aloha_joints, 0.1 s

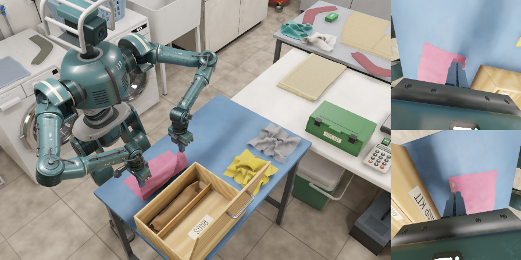R joints 84 38 -108 114 76 -72 -10, 378 -128 895, 0 1 -100, -100 3 0, 3. L joints 82 37 -104 113 76 -75 -12, 384 119 901, 1 -1 -100, 100 -1 1, 2. Torso joints 456. Base. Camera 1142 -591 2084, -48 51 -72, 75 66 -4
[1.428, 0.646, -1.815, 1.972, 1.325, -1.308, -0.207, 0.01, 1.468, 0.668, -1.885, 1.992, 1.334, -1.249, -0.173, 0.02, 0.456, 0.000, 0.000, 0.000]

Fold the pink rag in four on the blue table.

[1.401, 0.656, -1.843, 2.019, 1.273, -1.290, -0.157, 0.03, 1.438, 0.678, -1.908, 2.044, 1.275, -1.238, -0.114, 0.04, 0.455, 0.000, 0.000, 0.000]
